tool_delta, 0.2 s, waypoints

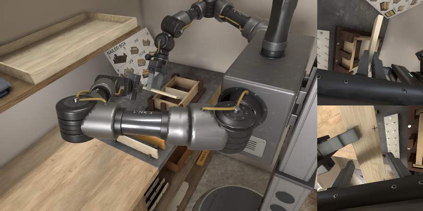R -73 579 870, -31 82 -48, 43 57 70, 73. L -135 577 881, 28 56 78, 31 -82 48, 8. Base. Camera 1589, -5 62 78, 100 9 0

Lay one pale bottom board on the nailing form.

R500500500499499500460 L500499500501500500492 B500500501
